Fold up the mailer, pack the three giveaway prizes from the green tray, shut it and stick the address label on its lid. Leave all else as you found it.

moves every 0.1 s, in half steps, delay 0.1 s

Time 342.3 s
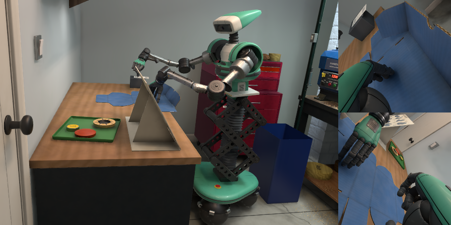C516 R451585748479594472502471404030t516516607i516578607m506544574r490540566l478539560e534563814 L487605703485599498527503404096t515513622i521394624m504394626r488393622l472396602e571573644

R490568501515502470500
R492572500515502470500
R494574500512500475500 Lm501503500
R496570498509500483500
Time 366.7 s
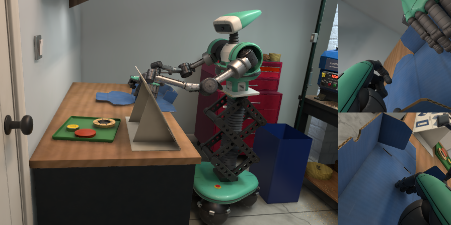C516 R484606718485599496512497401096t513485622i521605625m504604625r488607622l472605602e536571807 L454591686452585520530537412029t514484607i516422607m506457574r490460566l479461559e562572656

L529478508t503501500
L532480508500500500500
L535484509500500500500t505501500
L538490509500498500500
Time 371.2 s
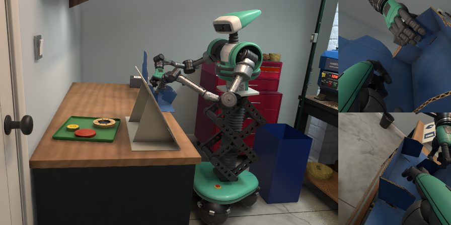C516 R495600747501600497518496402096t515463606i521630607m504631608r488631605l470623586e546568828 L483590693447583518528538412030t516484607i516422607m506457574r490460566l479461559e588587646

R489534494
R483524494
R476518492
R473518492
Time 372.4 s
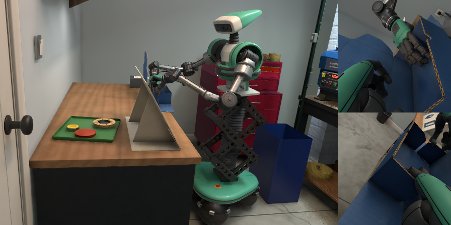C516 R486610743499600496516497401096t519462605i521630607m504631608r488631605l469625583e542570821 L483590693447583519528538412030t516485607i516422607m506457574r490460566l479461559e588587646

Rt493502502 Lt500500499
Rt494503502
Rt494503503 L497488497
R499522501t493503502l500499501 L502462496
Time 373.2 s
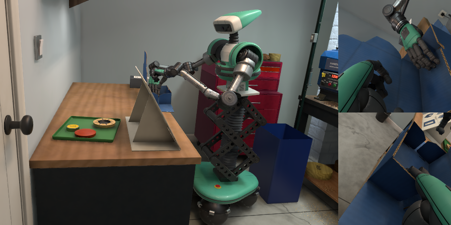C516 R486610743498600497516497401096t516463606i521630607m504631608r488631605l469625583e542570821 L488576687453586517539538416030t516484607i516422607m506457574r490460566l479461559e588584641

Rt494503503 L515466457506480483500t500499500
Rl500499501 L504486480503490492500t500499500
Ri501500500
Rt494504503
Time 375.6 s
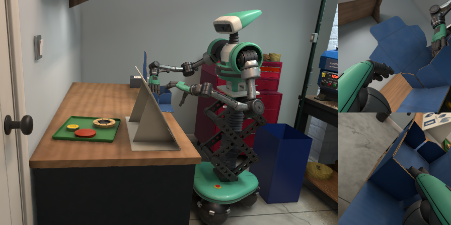C516 R486610743498600497516497401096t515463606i521629607m504631608r488631605l469625583e542570821 L518590654441571538560570461096t515517621i521394624m504393625r488393621l472395602e632596654

L555560495516474521500t500498501i500501501m500501501e575512608
L550558501513476526500t500493502i500502500m500501500e568498595
L538560503512476527500t500502501i500496499m500498500e553492582
Ri501500500l501500500 L527566503510476529500e532494571
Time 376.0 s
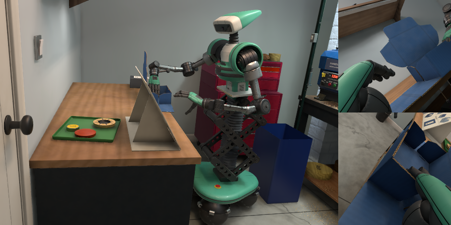C516 R486610743498600497516497401096t515463606i520630607m504631608r488631605l469625583e542570821 L528601653423555532551583479096t515510623i521399626m504394625r488393621l472395602e646597674

L513578502509476527500t500502500e509500560
L500592500507474526500e489506548
Rt495505504 L486602499506472524500e469512531
Ri500501499 L477608499503472524500e453516514
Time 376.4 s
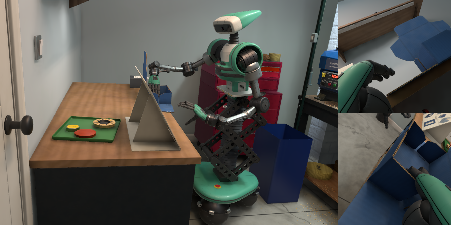C516 R486610743498600497516497401096t515463606i521629607m504631608r488631605l469625583e542570821 L529619653409538519537593493096t515512623i521396625m504394625r488393621l472395602e645598684

Rl501500501 L477582499502480517500e457514501
L487540498500490506500
hold
Rl501500500
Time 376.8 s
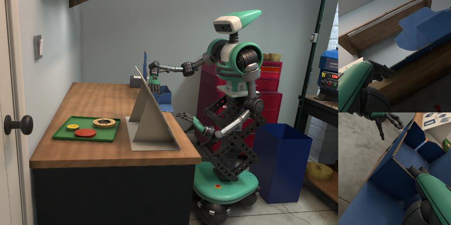C516 R486610743498600497516497401096t515463606i521630606m504631608r488631605l469624584e542570821 L527629653405530511530595497096t515512623i521396625m504394625r488393621l472395602e639600685

hold
Ri500499501
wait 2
L497500500
Rl500501499
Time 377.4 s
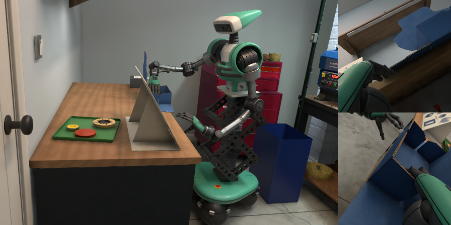C516 R486610743498600497516497401096t515463606i521629607m504631608r488631605l470624584e542570821 L527629653405531511531595496096t515512623i521396625m504394625r488393621l472395602e639600685

Rt496505504
hold
L493502498
L475502496
L458498493
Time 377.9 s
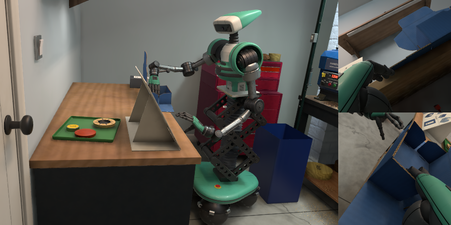C516 R486610743498600497516497401096t515463606i521629607m504631608r488631605l469625583e542570821 L525629652406531511531595496096t515512623i521396625m504394625r488393621l472395602e638600684

L455482490500502500500
Ri499500499 L468464489499506496500
L484438488498512491500e525492456
L495418488499518487500e545484437
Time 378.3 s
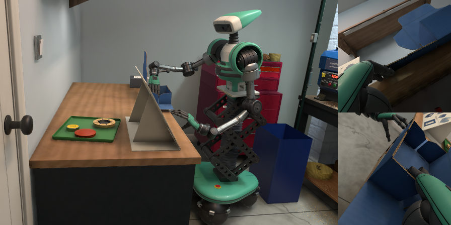C516 R486610743498600497516497401096t515463606i521629607m504631608r488631605l469625583e542570821 L519621650407533515533594494096t515512623i521396625m504394626r488393621l472395602e637601679

Ri500501500 L500410497497522481500e552474417
L498408507495526477500t500497501i500502501m500503500r500504501l500501501e550464400
L493410520494528476500t500494502i500503501m500501500l500503502e538452381
L489414526491530476500t500480504i500510503m500505500r499507500l500505503
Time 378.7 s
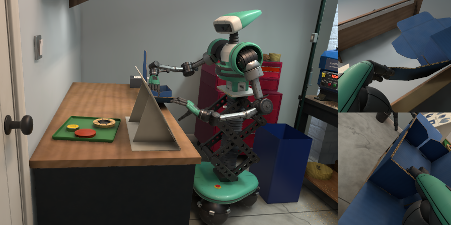C516 R486610743498600496516497401096t515463606i520630607m504631607r488631605l469625583e542570821 L519603651417547529545588485096t515510624i521399626m504396626r488396622l472396603e647593658

Ri501500500m501499501 L484420536490532477500t501463503i500519503m500510500
L483426543490532480500t502446496i500528501m500516500
L478436553488532481500t503455493i500524499m500514500r500501500l500501501e461420384
L475442558485532481500t502475489i500515496m500513498r500504500l500504502
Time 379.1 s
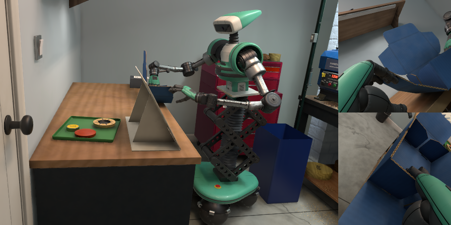C516 R486610743498600497516497401096t515463606i521630607m504631608r488631605l469625583e542570821 L516586662435563543552578465018t517454622i520429627m504414626r487401621l472401605e643578632

Rm500499501 L473450563484532482500t498531501i501491498m500507500r500516500l500511504
L473462568482532484500t497524504i501500499m500518500r500527500l501527504
L471478570482532486500t498525504i500495500m500511500r500517500l501518502
L469490567482532486500t500509500i500497500m500503500r500506500l500505500
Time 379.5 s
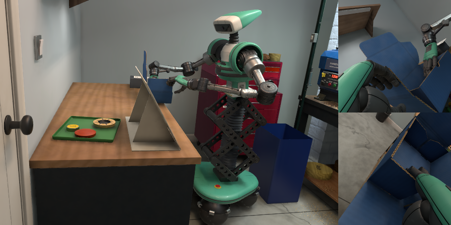C516 R486610743498600497516497401096t515463606i521630607m504630609r488631605l469625583e542570821 L513579675451573547550568446034t515477625i521428626m504429625r487424622l473424610e627563616

L469500561482534489500t500512500i500487500m500489500r500493500l500492499
L469506552482534492500t500502500i500494500m500495500r501500500l500499500
Rm500500499 L471514543482534495500t500505500i500489500m500494500r500496500l500497500
Rm500501499 L472522534480534493500t500508500i501484499m500492500r500493500l500492500
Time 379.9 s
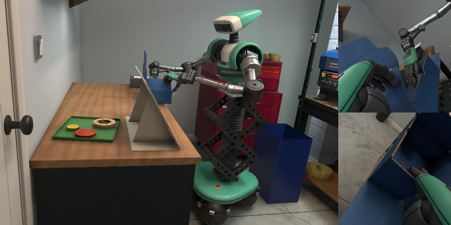C516 R486610743498600497516497401096t515463606i521630607m504630609r488631605l469625583e542570821 L508581685467582546539557427048t515485624i520422625m504422625r488421622l472419609e608566618

Rt496506504 L473530530479532495500t500511500i501480499m500489500r500489500l500489499
L472536526478532496500t500501500i501492499m500499500r500499500l501500500
L474540519475530496500t500501500i500496500m500499500r500500499l501501500
L475544514472526499500t500496500i500504501m500503500r500503500l500502500
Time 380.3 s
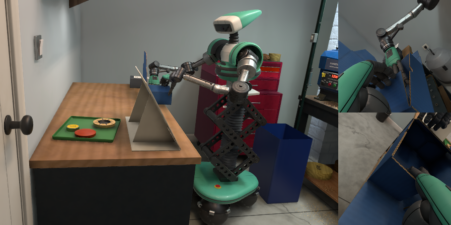C516 R486610743498600497516497401096t515463606i521630607m504631608r488631605l469625583e542570821 L504588690480590539522543412066t515492625i521407624m504415625r487415622l473415610e592568624

Ri500499500 L481548509467518500500t500499500i500508501m500505500r500505500l499499499
L486548505467512500500t500500499i500507501l499499499
L492540500469504499500i500505500m500499500r500505500l499498499
L495532494473498497500i500505500r500505500l499497498
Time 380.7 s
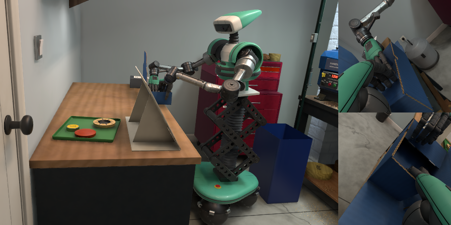C516 R486610743498600497516497401096t515463605i521629607m504631608r488631605l469625583e542570821 L502597691483597519513522403062t515493624i521414626m504418625r487420622l473418611e585567627

Rl501499500 L498526491478496496500t500500501r500505500l499496498
L498520489480496496500t500490500m500503500r500499500l499492498
Rl501500500 L498518486483498496500t500490500r500498500
Rt496505504l500502498 L498516483485498498500t500491500r500499500
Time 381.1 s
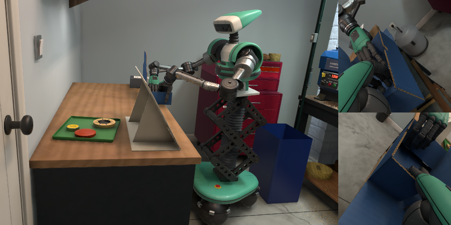C516 R486610743498600497516497401096t515463606i521629607m504631608r488631605l469624583e542570821 L502601688485599505515507401054t515486624i521417625m504417625r487421622l473412610e583565627

L497514481487498498500t500494500i500504500m500504500r500501500
Rl501499501 L498510483490498498500t500495500i500505500m500505500
L498506489
Rl501499502 L496504493t500496500i499505500m500505500r500501500
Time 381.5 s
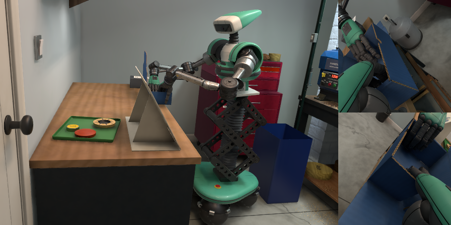C516 R486610743498600497516497401096t515463606i521629607m504631608r488631605l470624584e542570821 L502602685486599498516500401044t515479624i521420626m504421625r487422622l472410609e583565626

Rl501500500 L496502496t500496499i499505499m500505499r500501500
L496502496t500495499i500506499m500506499r500501500
Lt500494499i500506499m500506499r500501500
L497502494t500494499i500506499r500502500
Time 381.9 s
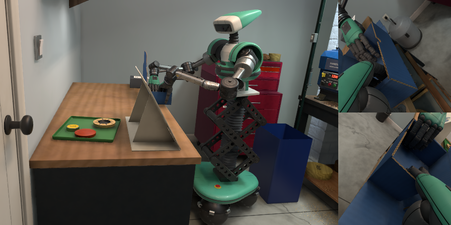C516 R486610743498600497516497401096t515463606i521629607m504631608r488631605l470624584e542570821 L502603685486599498516500401037t515474623i521422625m504423625r487423622l472410609e583565626

L497500494t500494499i500507499m500506499
Lt501494499i500508499m500507499r500502500
Rt497505504 L497498497t501495499i500509499m500507499r500502500e499492496
Lt501494499i500510499m500508499r500502500
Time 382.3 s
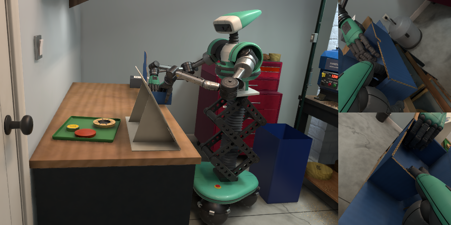C516 R486610743498600497516497401096t515463606i521629607m504631608r488631605l470624584e542570821 L502602685486599498516500401028t516467622i521424625m504425625r488425622l472410609e584564626

Rl500501499 L496498496t500494499i500510499m500508499r500502500
Lt500494498i499511498m500509498r500503500
Rl501500500 L497498494t500493498i499512498m500510498
Rl501500500 Lt501492498i499513498r500503499
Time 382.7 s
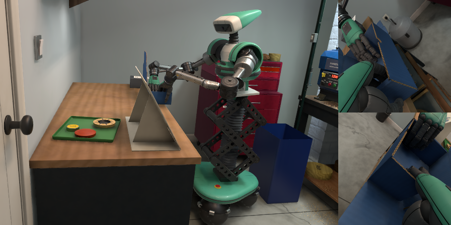C516 R486610743498600497516497401096t515463606i521629607m504631608r488631605l469625584e542570821 L502602685486599498516500401023t516464622i521426625m504426626r487427622l472410609e583564625

L497500494t501491497i500513498m500510497r500503499
Lt501490496i500513497m500511497
Lt501489496i500514497l500501500
Lt501487495i500515497m501512497
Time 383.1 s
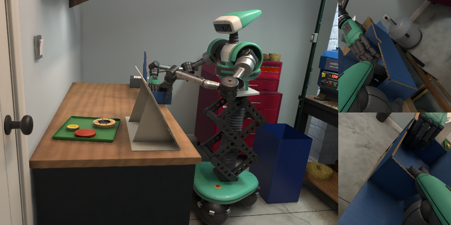C516 R486610743498600497516497401096t515463606i521629607m504631608r488631605l469625583e542570821 L502602685486599498516500401021t516463622i521428625m504428626r487428621l472410609e583564625

Lt501486495i500515497r500502500
Lt502485494i500514497m501511497r500502500l500502500
Lt502484494i499514497r500502500
L497498497t502483493i499514496m500510497r500503500
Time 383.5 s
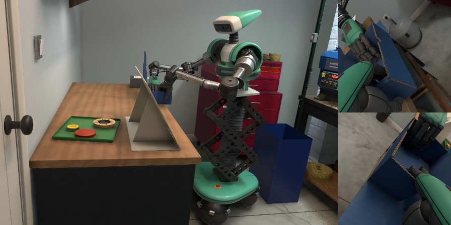C516 R486610743498600497516497401096t515463606i521629607m504631608r488631605l469625583e542570821 L502602684486599498516500401014t516461621i521432625m505432625r487431621l472413609e584563625

Lt502483493i499514496m500510497l500502500
L496498498t502482492i500515496m500510497r500503500
L494498500t502482492m500510497r500503500
Lt502481491i500513496r500503499l500502500
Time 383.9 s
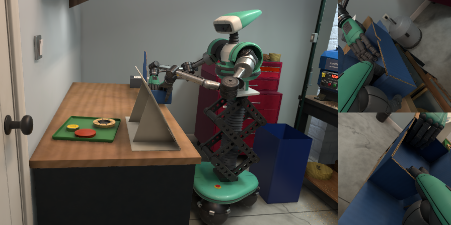C516 R486610743498600497516497401096t515463606i521629607m504631608r488631605l469625583e542570821 L502601683486599498516500401004t517457620i521438624m504437624r487435621l472415609e584563625

L494498503500502500500t502480491m500508498r500503499
Lt502479489i499513495m500508497r500503500l500502500
Ri500501500 Lt502478489i499515495m500509497l500502500
Lt503477488m500510497
Li499516494m501510496r501503499l500502500
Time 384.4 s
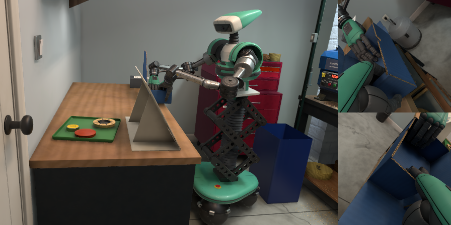C516 R486610743498600497516497401096t515463606i521630607m504631608r488631605l469625583e542570821 L502601683486599498515500401004t517457621i522439624m504438625r488437621l472419609e583563625

L497504503t503475487i498517494m501511496r501504499l500502500
L497506503t501482492i498513496m500508497r500503499
L496510501t500487494i499509497m500507497r500501500
L494514503t500490496i500507498m500505498l500501500
L494516503t500492497i500505498m500504498
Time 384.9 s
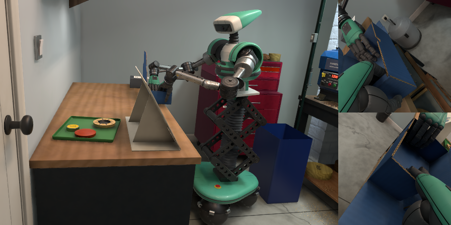C516 R486610743498600497516497401096t515463606i521630607m504631608r488631605l469625583e542570821 L502603684486599498515500401005t516458621i521439625m504439625r488438621l472421609e584564625

L494516503t500494498i500504499m500503499
L496518501t500495498i500503499
Rt497506504 L496520501t500495499
Ri500499500 Lt500494498
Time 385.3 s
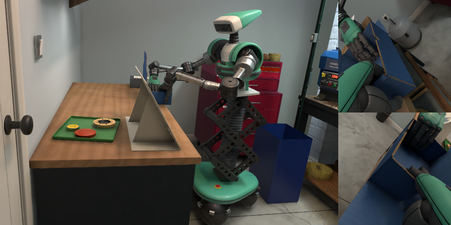C516 R486610743498600497516497401096t515463606i521630607m504631608r488631605l469625583e542570821 L502605684486599498516500401006t516460622i521439624m504439625r488438621l472421609e584564626

Lt500494498i500502499
Rt497505504 Li500502500
Lm500502500
Ri500501500 Lt500495498i500501500m500501500
L497506500t500498500
L497502500t500501500i500499500m500500499
Rl500501499 L497498500i500499500m500499500r500499500l500499500
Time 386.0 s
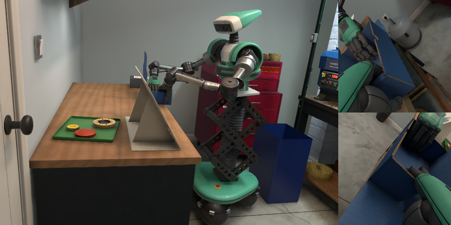C516 R486610743498600497516497401096t515463606i521630607m504631608r488631605l469625583e542570821 L502604684486599498516500401007t516461623i521439625m504439625r488438621l472421609e584564626

L497494500t500502500i500498500m500498500r500498500l500498500
L497490500t500502500i500497500m500497500r500497500l500497500
Rl501500500 L497488500t500504500i500496500m500496500r500495500l500495500
L494490497505500493500t500513501i500490500m500490500r500490500l500491500
